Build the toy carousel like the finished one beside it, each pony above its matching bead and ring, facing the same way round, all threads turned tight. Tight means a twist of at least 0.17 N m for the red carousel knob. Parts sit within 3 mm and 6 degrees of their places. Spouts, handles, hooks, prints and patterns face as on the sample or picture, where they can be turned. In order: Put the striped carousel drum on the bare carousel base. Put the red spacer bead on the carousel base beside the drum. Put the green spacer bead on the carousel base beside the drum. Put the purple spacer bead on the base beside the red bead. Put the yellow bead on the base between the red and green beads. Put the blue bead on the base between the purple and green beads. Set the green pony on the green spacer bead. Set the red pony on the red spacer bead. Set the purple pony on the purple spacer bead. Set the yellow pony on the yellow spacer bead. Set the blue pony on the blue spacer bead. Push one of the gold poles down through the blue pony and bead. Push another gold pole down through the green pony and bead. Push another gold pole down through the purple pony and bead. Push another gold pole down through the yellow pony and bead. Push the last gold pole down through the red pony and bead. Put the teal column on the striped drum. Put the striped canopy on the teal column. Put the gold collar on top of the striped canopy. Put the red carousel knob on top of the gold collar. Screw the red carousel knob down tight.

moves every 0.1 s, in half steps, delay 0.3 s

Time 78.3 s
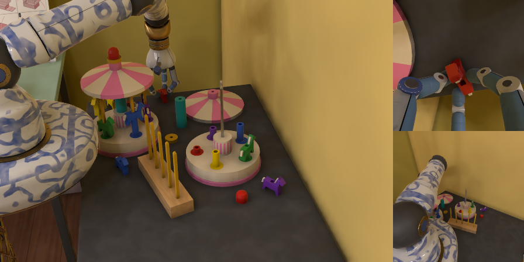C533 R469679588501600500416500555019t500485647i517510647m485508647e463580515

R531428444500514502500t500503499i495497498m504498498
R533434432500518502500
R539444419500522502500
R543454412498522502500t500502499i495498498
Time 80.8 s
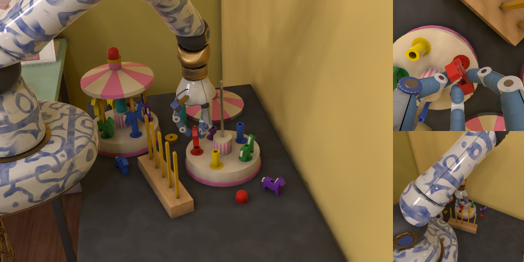C533 R494663502500600499448501585015t500486646i518510647m489505646e465547449

R502524500
R500526500498500502500
R500522500
R500514500
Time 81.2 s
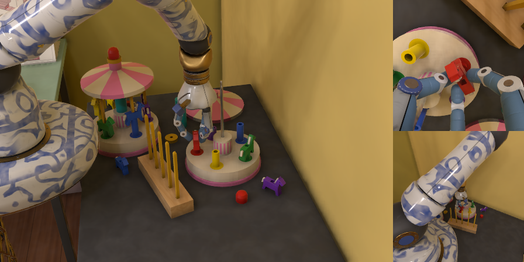C533 R495667502499600497447502585015t500486646i518510647m489505646e468551450

hold
R500502500i497498499
Rt500501500i499499500m501500500
Rt500499500i501500500m499500500
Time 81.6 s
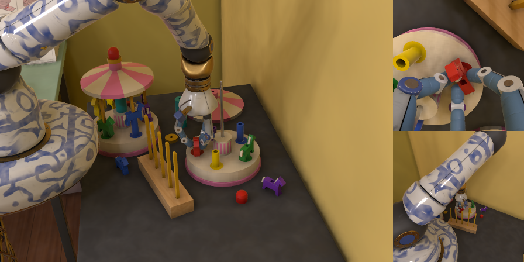C533 R495671502498600496447502585015t500486646i518510647m489505646e469553452

Rt500498500i501501500m498501500
Rt500497500i502501500
Rt500497500i502501500m497502500
Rt500494500i505503499m494504500
Rt500492500m491507500
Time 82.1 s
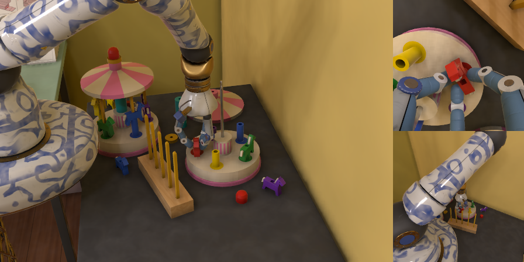C533 R495671502498600496447502585017t500485646i519511647m488504646e470553452

Ri503502500m492506501
Ri499500500
hold
Rm499501500
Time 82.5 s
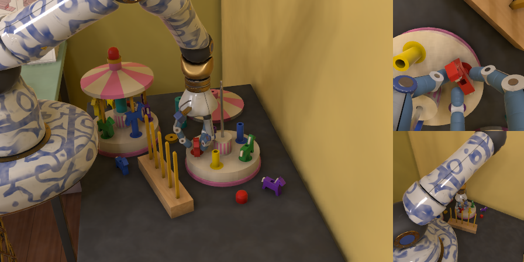C533 R495671502498600496447502585031t500477646i523513646m482509646e470553452

hold
hold
R497490516
R495480534
R493472556
